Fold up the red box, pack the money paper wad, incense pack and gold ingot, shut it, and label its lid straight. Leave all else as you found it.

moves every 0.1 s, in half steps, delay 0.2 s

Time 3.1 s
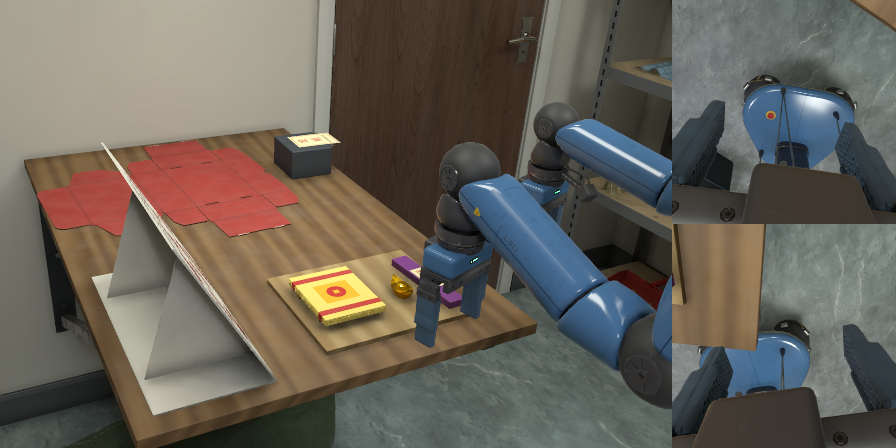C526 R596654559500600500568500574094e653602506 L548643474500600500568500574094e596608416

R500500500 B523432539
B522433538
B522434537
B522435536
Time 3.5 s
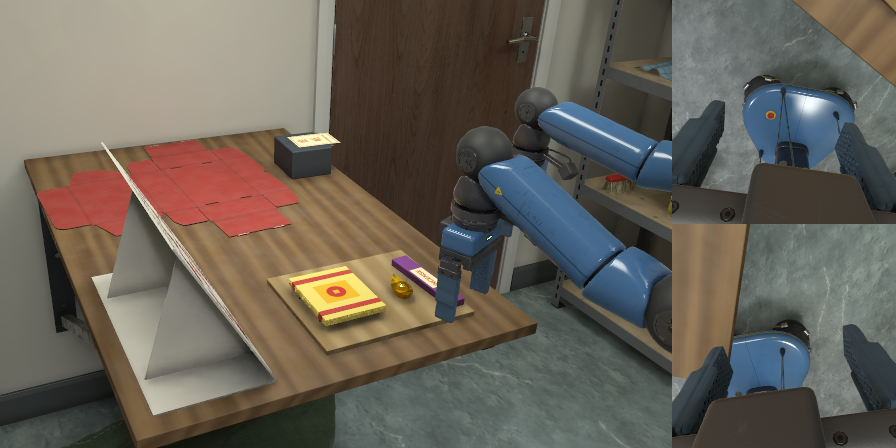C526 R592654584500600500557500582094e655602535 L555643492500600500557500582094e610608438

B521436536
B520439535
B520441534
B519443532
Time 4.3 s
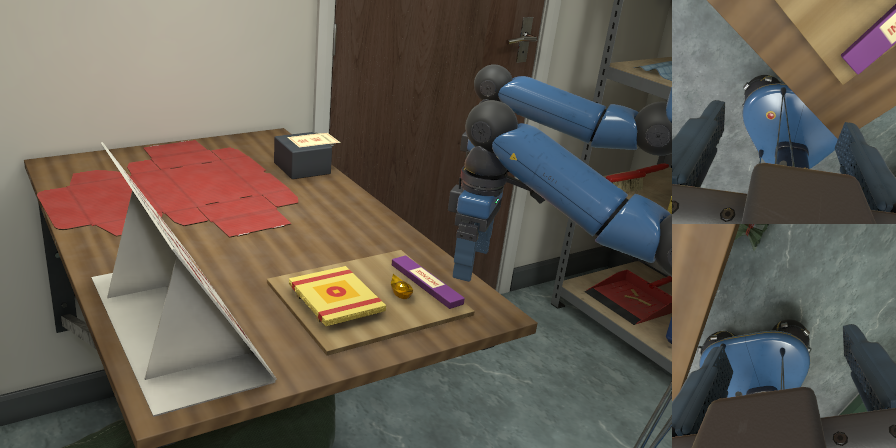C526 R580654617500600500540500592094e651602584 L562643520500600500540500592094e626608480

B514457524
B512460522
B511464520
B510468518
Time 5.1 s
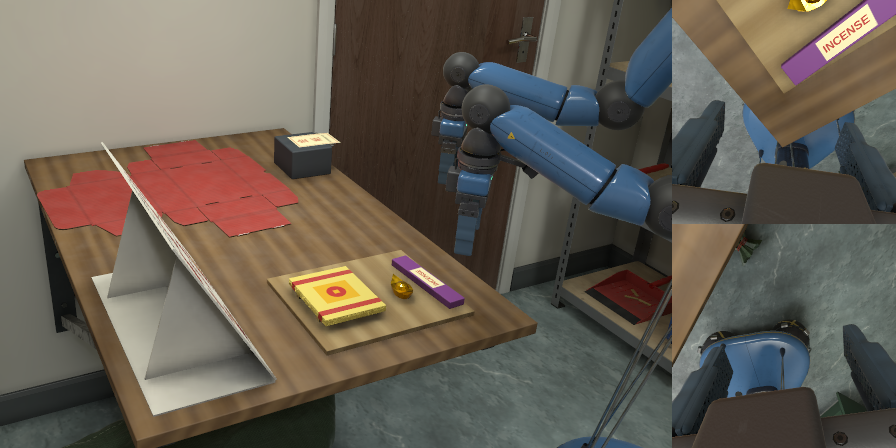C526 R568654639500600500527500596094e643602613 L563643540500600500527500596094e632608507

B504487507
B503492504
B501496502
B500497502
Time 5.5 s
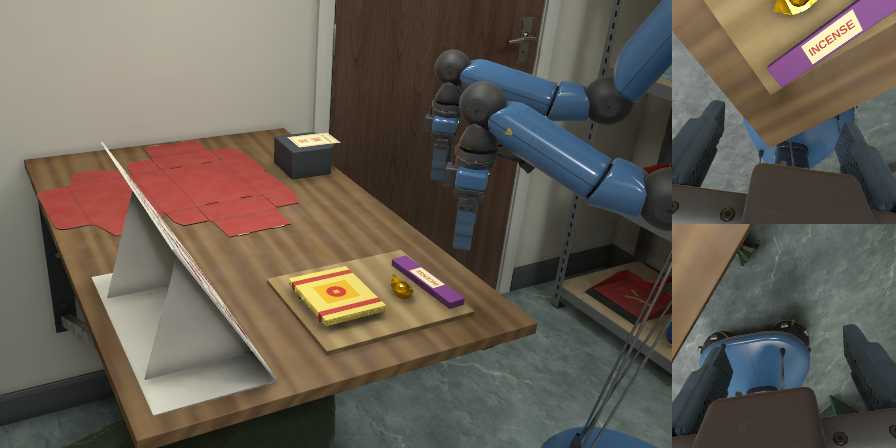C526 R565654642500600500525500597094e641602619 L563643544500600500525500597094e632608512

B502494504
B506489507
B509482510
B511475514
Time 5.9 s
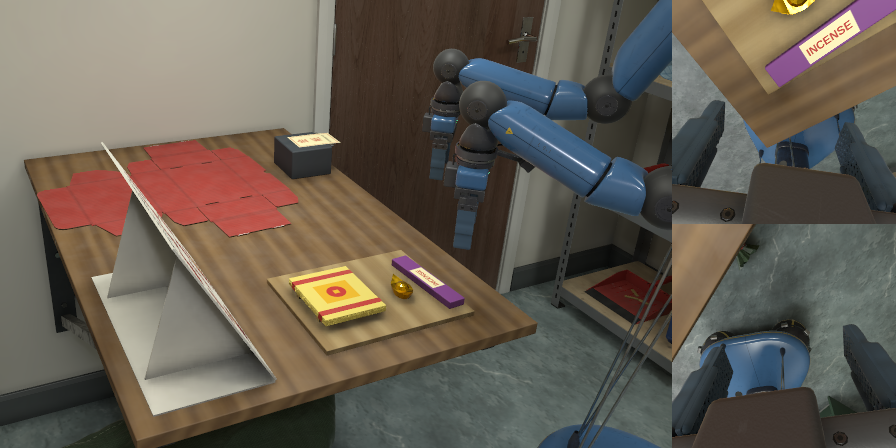C526 R564653642500600501523500597094e640602621 L563643544500600500523500597094e633608514

B514469518
B516464521
B519459523
B521454526
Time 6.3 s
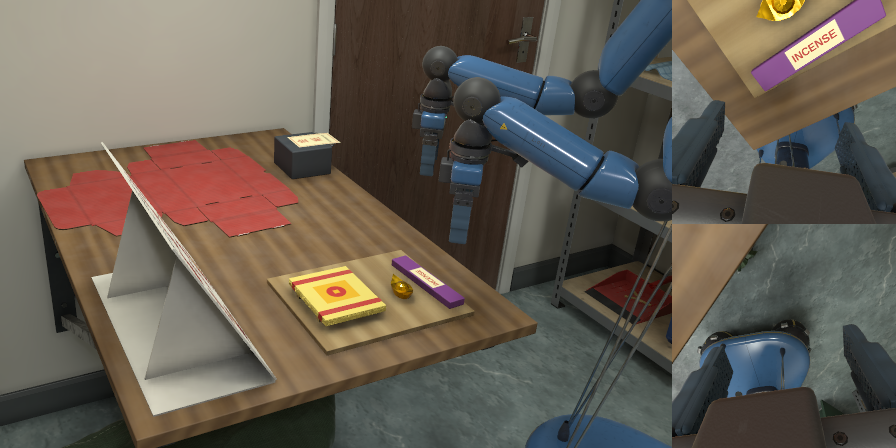C526 R557654650500600500519500598094e634602633 L561643551500600500519500598094e632608525

B523451529
B525447531
B527443533
B528441535
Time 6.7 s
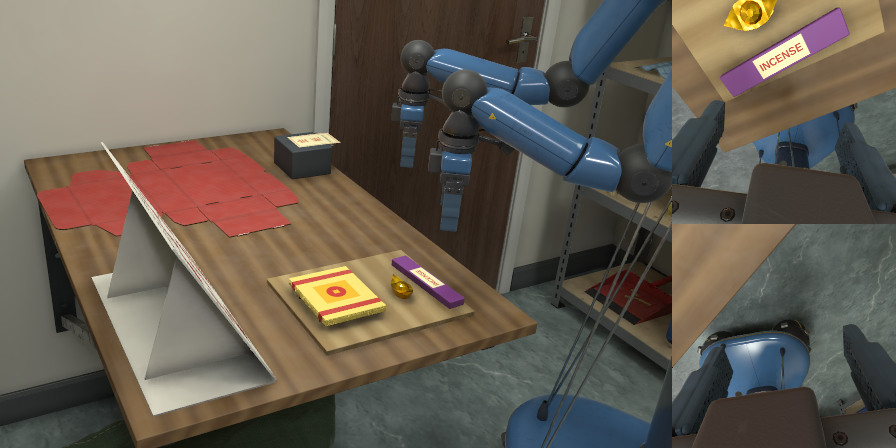C526 R543654663500600500509500600094e622602651 L556643565500600500509500600094e629608544

B529439536
B530437537
B530436537
B530437537
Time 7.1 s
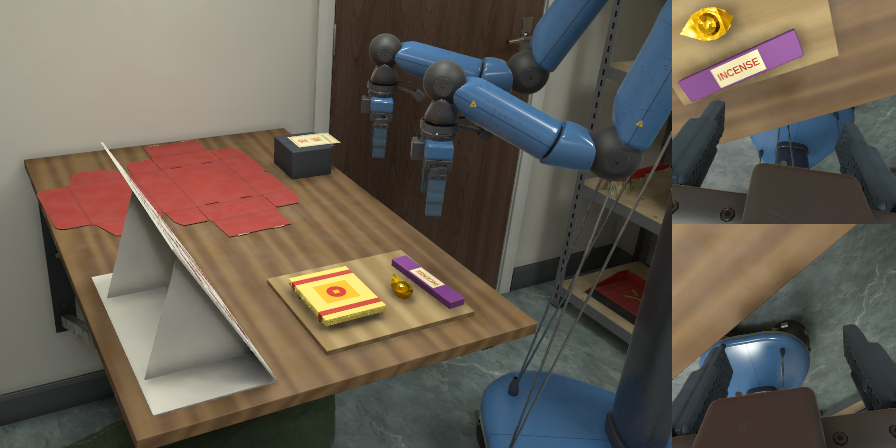C526 R527654674500600500500500600094e604602673 L549643578500600500500500600094e624608568

B530437537
B530438537
B529439536
B528442534
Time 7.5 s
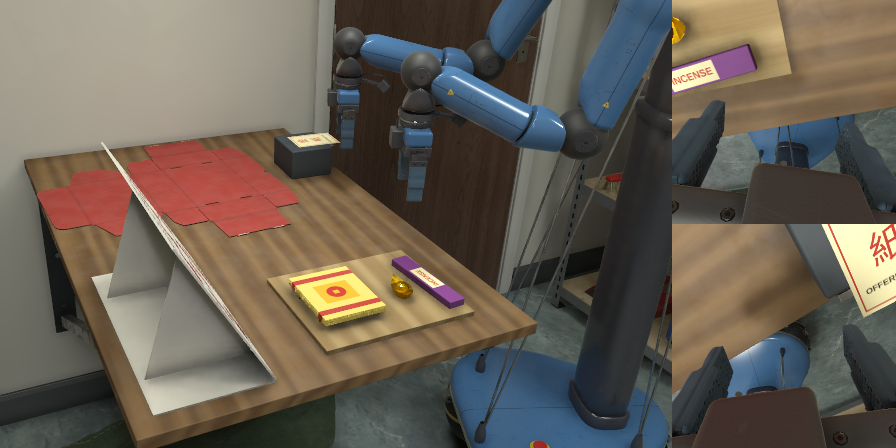C526 R504654687500600500487500599094e584602693 L539643594500600500487500599094e615608591

B526444533
B525447531
B522451528
B520456526
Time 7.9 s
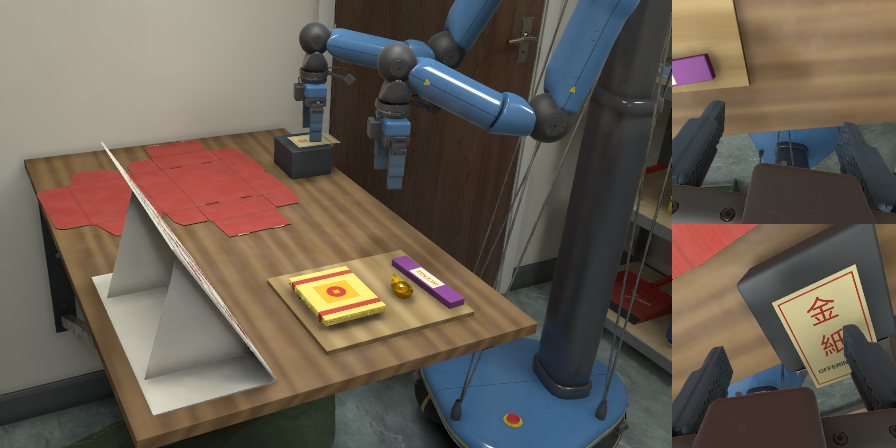C526 R487654694500600500478500597094e564602709 L530643605500600500478500597094e605608611

B518461523
B516466520
B513471517
B510477513
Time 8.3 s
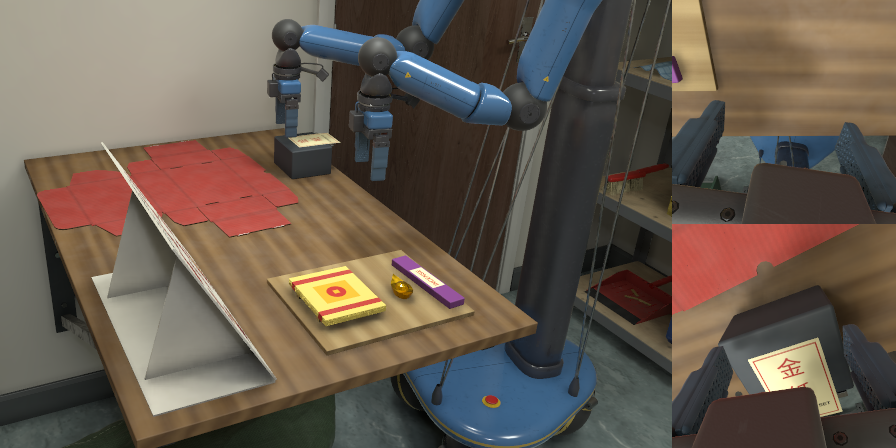C526 R471654699500600500470500595094e548602719 L521643614500600500470500595094e597608624

B508483509
L504498499 B505489506
hold
B500499501
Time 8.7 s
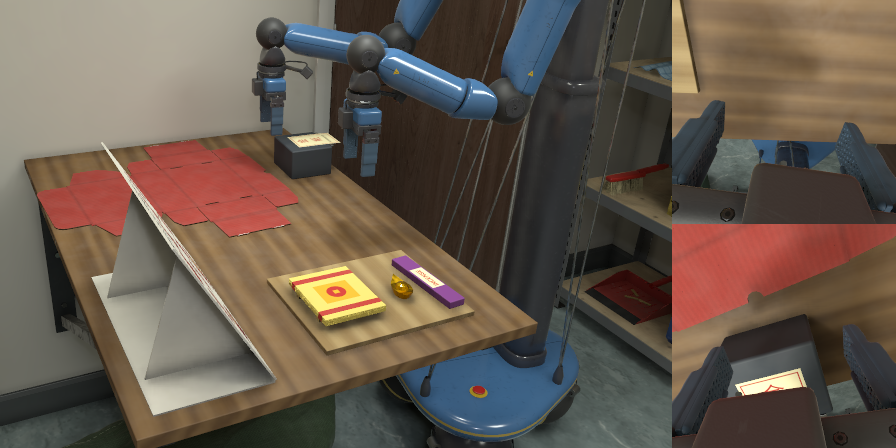C526 R465654701500600500467500594094e541602724 L518643618500600500467500594094e593608630

B500499501
B501498501
B501497501
B502496502
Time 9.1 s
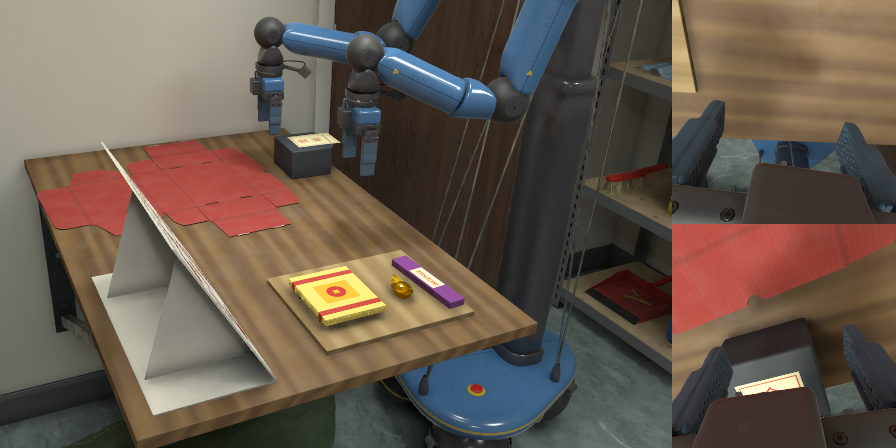C526 R465654700500600500466500594094e541602724 L518643617500600500466500594094e593608630

B502495503
B502495503
B503495503
B503494504
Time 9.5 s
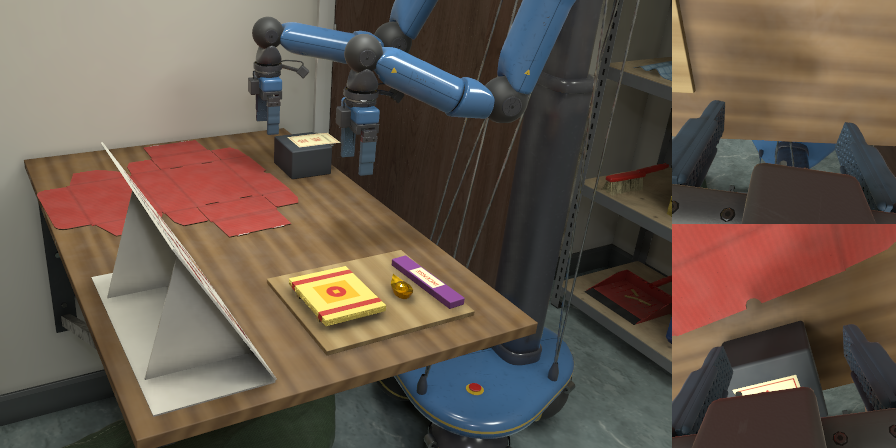C526 R463654701500600500466500594094e539602725 L517643618500600500466500594094e592608632

B503493504
B503492504
B504492505
B504491505
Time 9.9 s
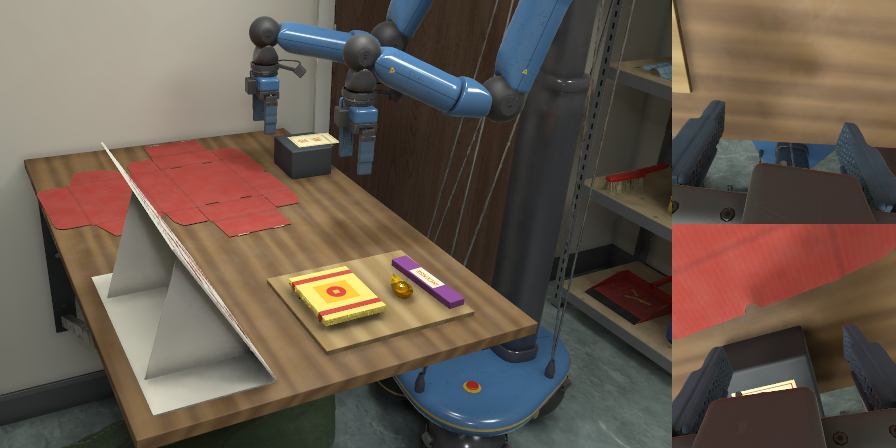C526 R461654701500600500464500593094e536602726 L516643619500600500464500593094e591608634

B504491505
B504491505
B504491506
B504490506
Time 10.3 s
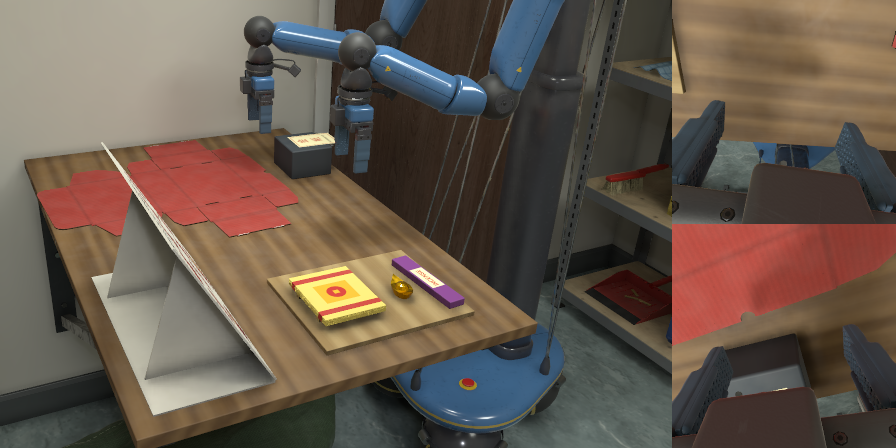C526 R458654702500600500463500593094e533602728 L514643621500600500463500593094e588608636

B504490505
B504491505
B504491506
B504490506
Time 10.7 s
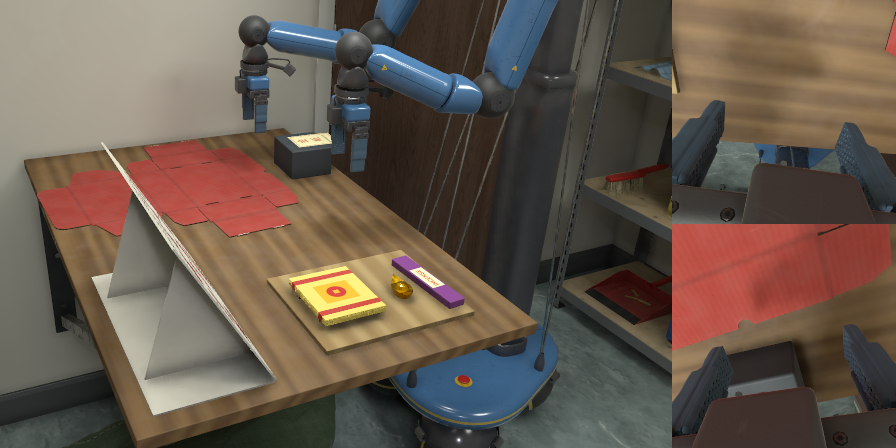C526 R454654703500600500462500592094e529602730 L512643623500600500462500592094e586608639

B504491505
B504491505
B504491505
B504492505
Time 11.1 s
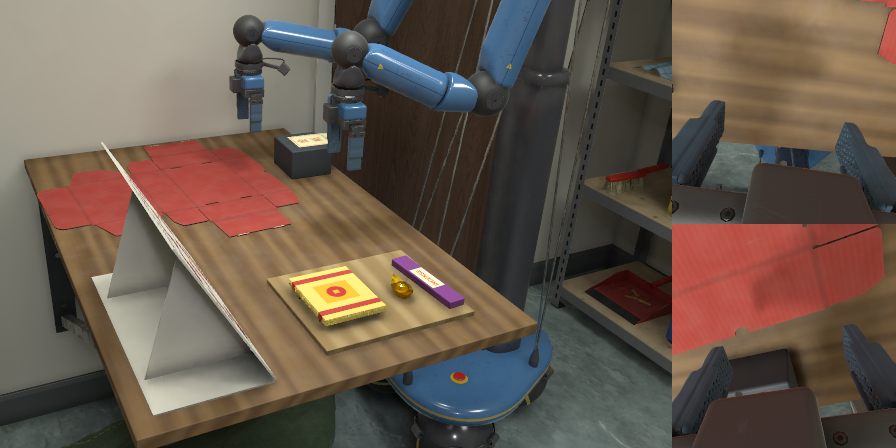C526 R451654703500600500460500592094e525602732 L510643624500600500460500592094e584608642

B504493504
B503493504
B502493504
B502494503
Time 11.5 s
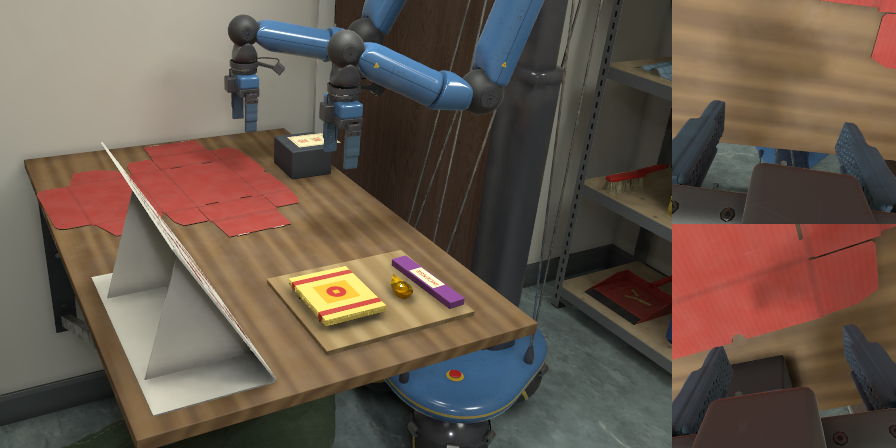C526 R448654704500600500459500591094e522602733 L508643625500600500459500591094e582608644

B503495503
B502496503
B501497502
B501497501
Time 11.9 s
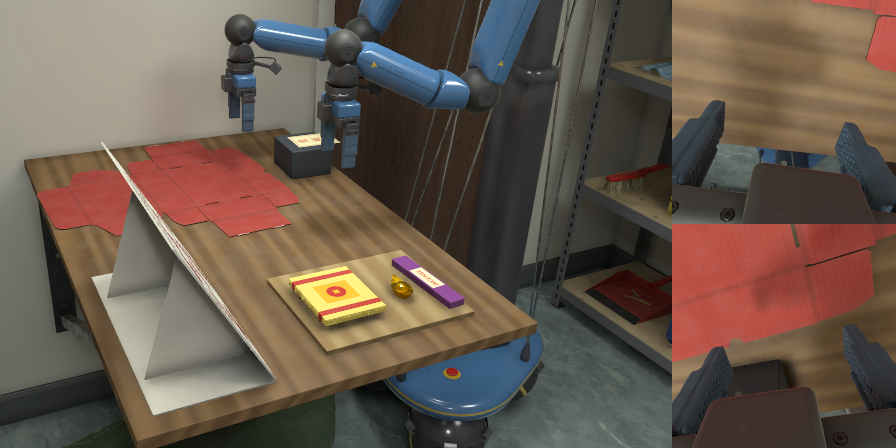C526 R446654704500600500458500591094e520602734 L507643626500600500458500591094e581608646

hold
hold
hold
hold
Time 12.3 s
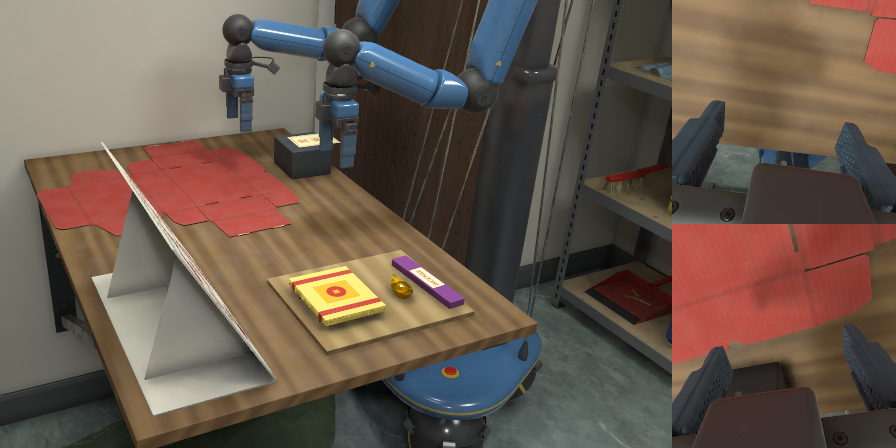C526 R446654704500600500457500591094e519602735 L507643627500600500457500591094e580608646

hold
hold
hold
hold
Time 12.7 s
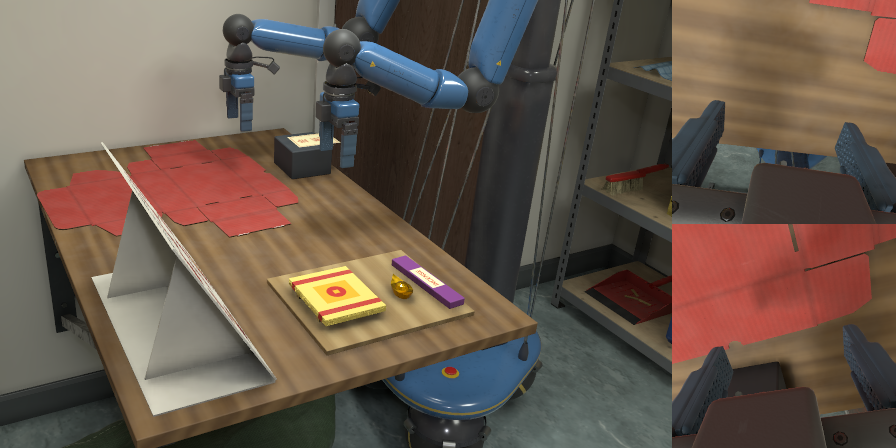C526 R446654704500600500457500591094e519602735 L507643627500600500457500591094e580608646

hold
hold
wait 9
R478480527500498500460 L466488513500496504460
R458462552500494500460 L433476526498492507460
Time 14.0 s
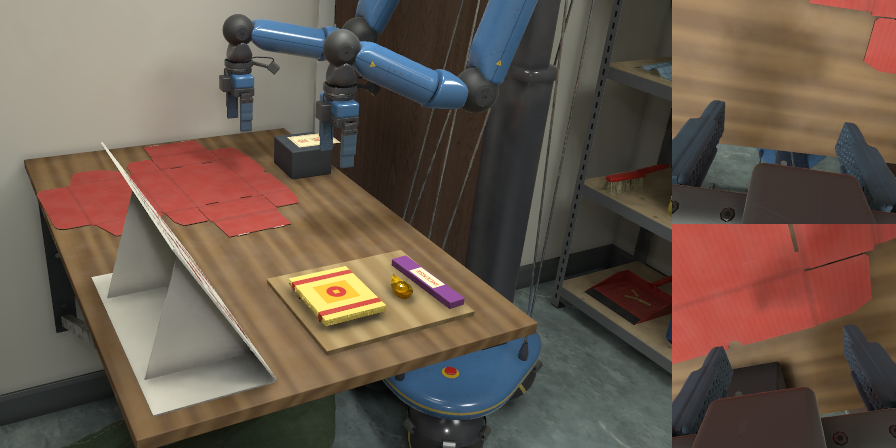C526 R446654704500600500457500591094e519602735 L507643627500600500457500591094e580608646

R449456562500492500460 L422472532500492504460
R449458562500494500500 L422474532501492502500
R449456562500494500460 L422472532500492500460
R452456561500494500460 L429474527501492497460
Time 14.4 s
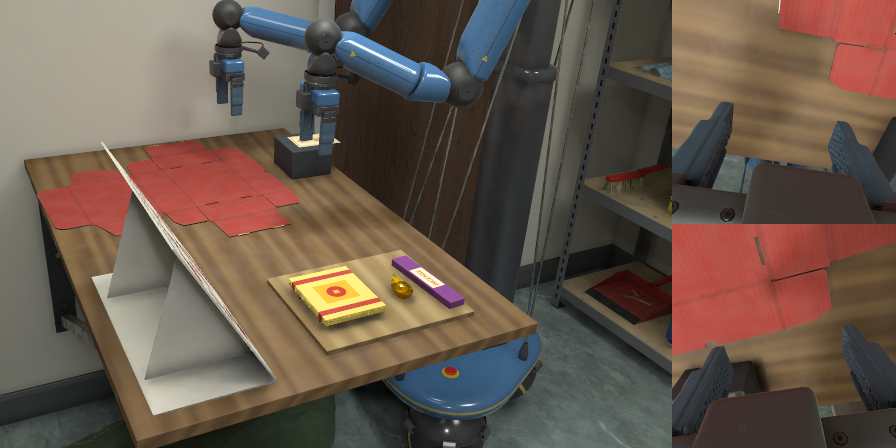C526 R435645717500600500453500588078e512598738 L491638633497600499452499588067e567604646

R452456561500494500460 L459484516501494497460
R456458558502494499460 L489494504500498500462
R475474535502496499465
hold
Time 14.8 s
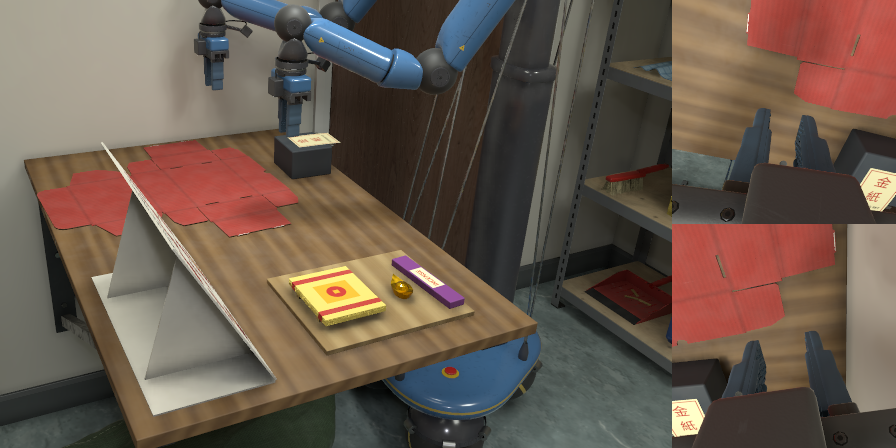C526 R424635730500600500449500586021e502593742 L481634637499600499448500586010e557599647

R502498499
hold
hold
hold
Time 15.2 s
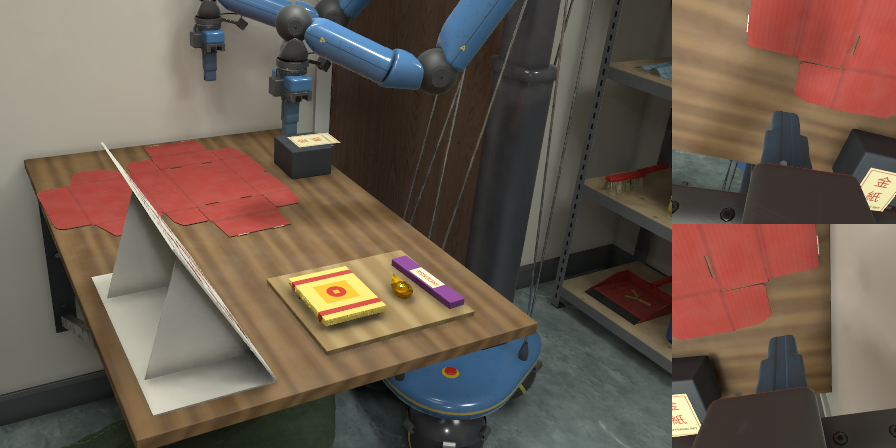C526 R424634732500600500449500586000e501592742 L481634636498600499448500586000e558599647

R500504500 L501502502
R500512500e500514500 L501512502e500512500
R500524500e500528500 L500526500e500528500
R500538500e500540500 L500538500e500538500
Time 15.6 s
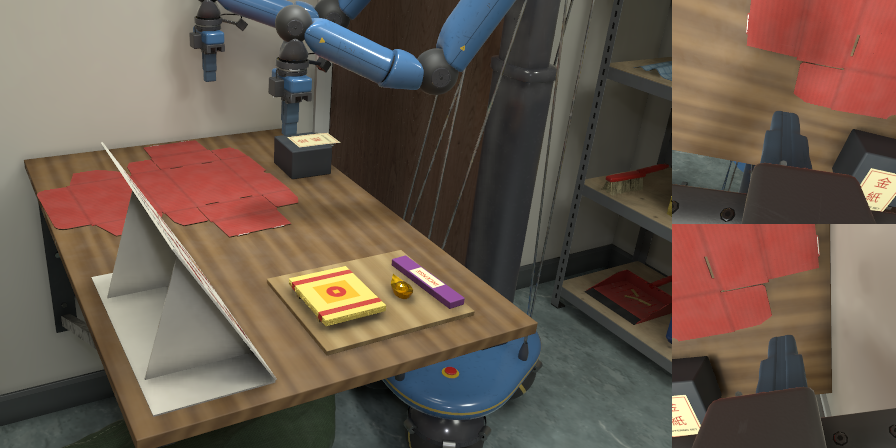C526 R424636732500600500449500586000e501593742 L481636637498600499448500586000e558600647

R500548500e503542501 L500548500e502542499
R500552500e503542501 L500552500e502542499
R500544500e502540499 L500544500e502540499
R500538500e500540500 L502538499e500540500
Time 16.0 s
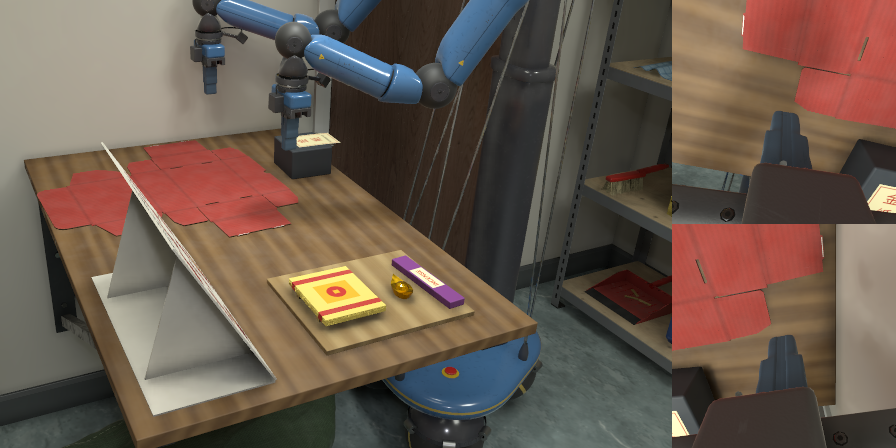C526 R423647732500600500449500586000e501602742 L481647637498600500448500586000e558609647

R500536500e500540500 L502536499e500540500
R500536500e500542500 L500538500e500540500
R500540500e503542501 L500540500e500540500
R500538500e503542501 L500538500e500540500
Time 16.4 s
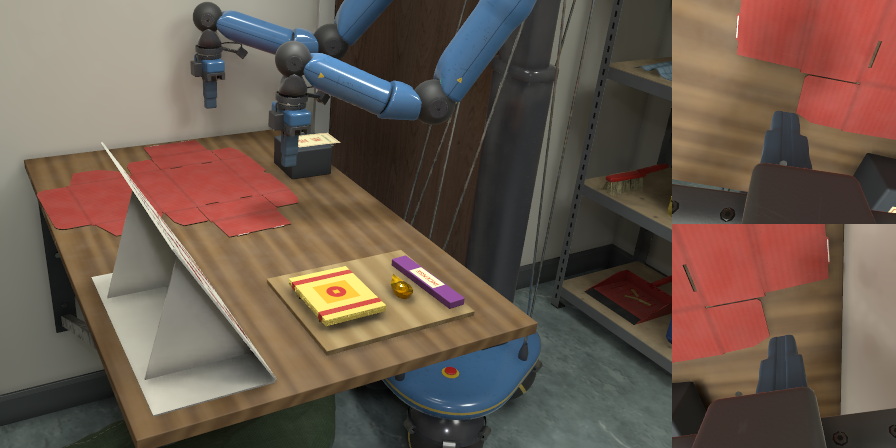C526 R423656732500600500449500586000e501611742 L481656637498600499448500586000e558618647

R501538502e503542501 L500538500e500540500
R500540500e500542500 L500540500e500540500
R502538499e500542500 L500538500e500540500
R502528499e500540500 L500528500e497540499
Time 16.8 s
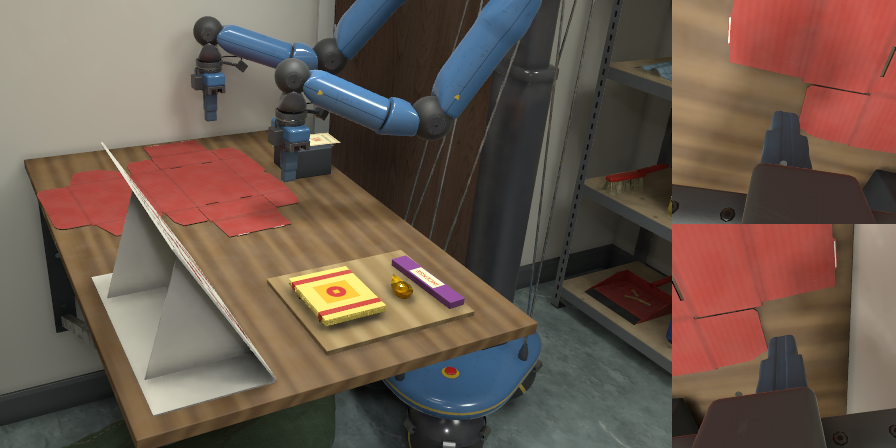C526 R423664732500600500449500586000e501620742 L481664636498600499448500586000e558627647

R500514500e500526500 L500514500e497526499
hold
hold
hold
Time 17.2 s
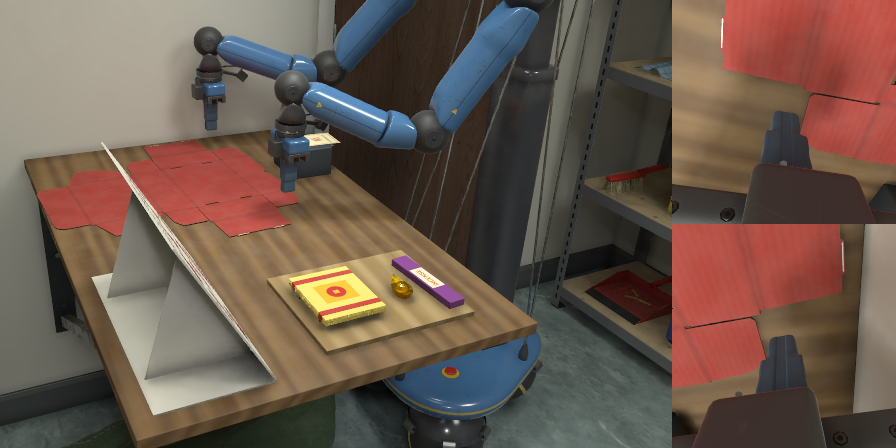C526 R423668732500600500449500586000e501626742 L481668636498600499448499586000e558633647

hold
hold
R507540495 L502540506501500497500
R514576491 L502574510
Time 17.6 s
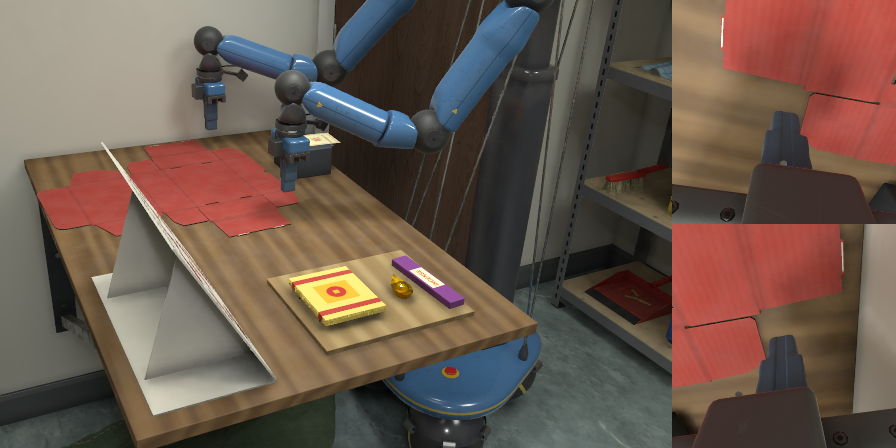C526 R423669731500600500449500586000e501626742 L481669637498600500448499586000e558633647

R514564491 L501564508501500497500
R508532493 L498534507
R505516492 L495516508
R507510489 L493508511
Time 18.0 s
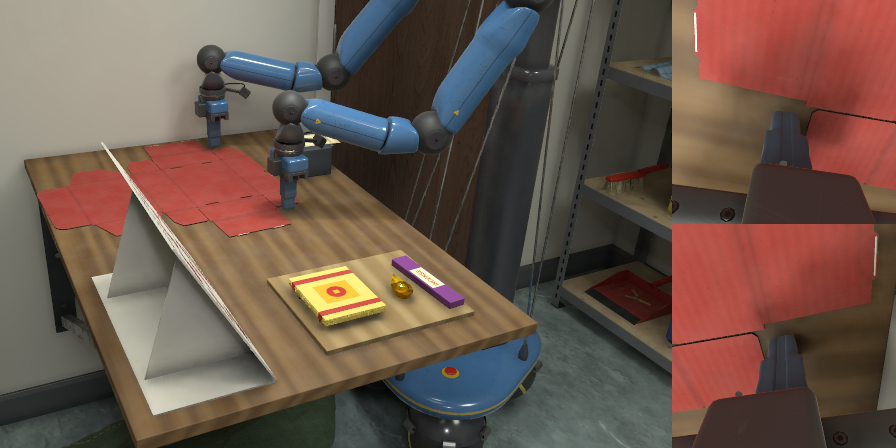C526 R426681730500600500449500586000e504628742 L481681638500600500448500586000e559634647

R508506486 L490506514
R509504484 L489504517
R505496490497500497500 L492496512503500503500
R507488489492500497500 L497488503507502506500
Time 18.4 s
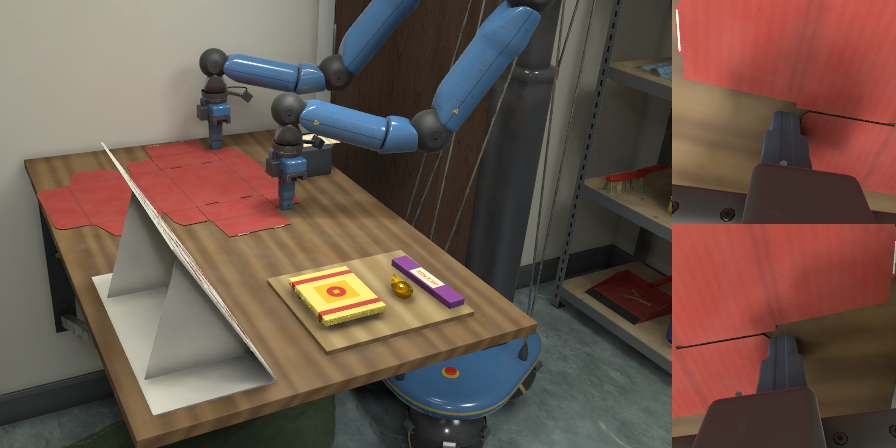C526 R427681728500600500449499586000e506629741 L480681640501600500448500586000e558633648

R525488471 L511488483
R546494453497502497500 L526492462503504503500
R554498445497504497500 L535496450503504501500
R553500443497504499500 L534498449503504501500
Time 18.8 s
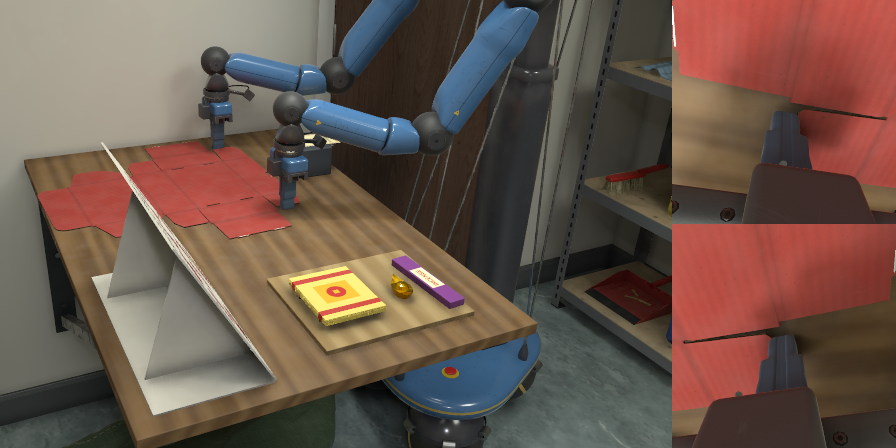C526 R433679722501600498450502587000e509631740 L484679634499600502450498586000e561635646

R553500443 L535498450503504501500
R553502443497502497500 L535500450503506501500
R552502444497504497500 L533500451
R553500443497504497500 L535498450503504501500
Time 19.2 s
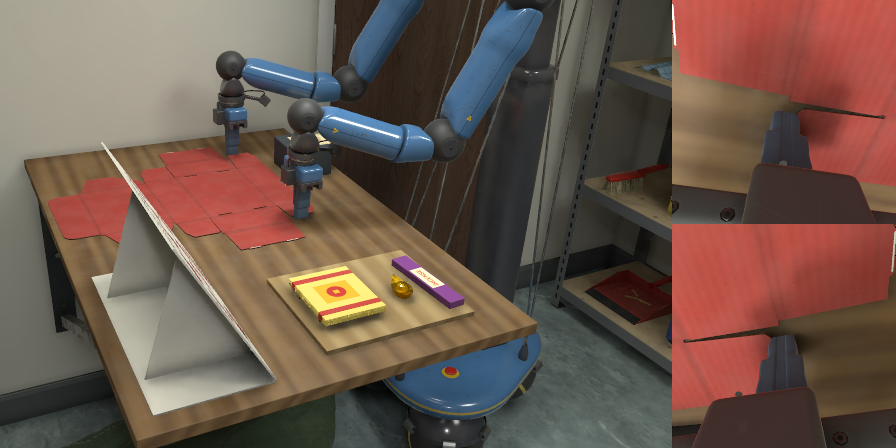C526 R444679711501600498453502588000e517635737 L492679622499600502453497588000e567637643

R553498443 L535498450503504501500
R550498447497502499500 L532498454501504502500
R534486461 L519486476500504500500
R517472477500500500500 L501472502497502499500
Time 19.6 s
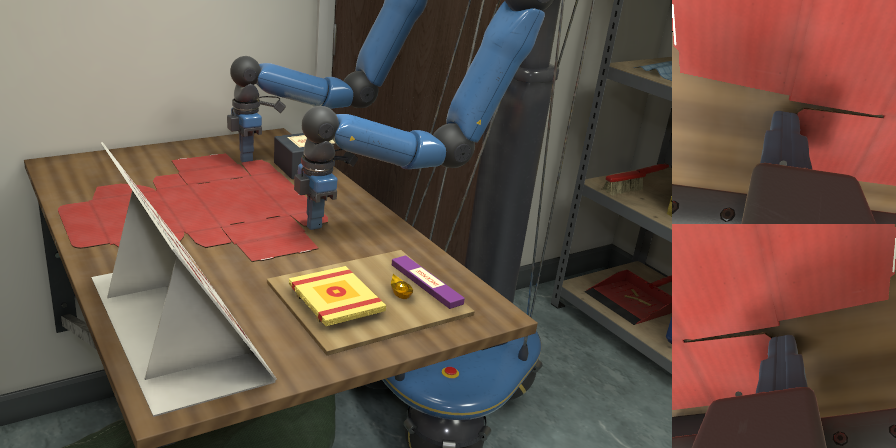C526 R454679701501600499455502589000e524637735 L499679611499600502455498589000e571638640

R510466481503500501500 L491466516496500500500
R509470479503500501500 L489468521494500502500
R508484482 L492480518
L493496511501502502500
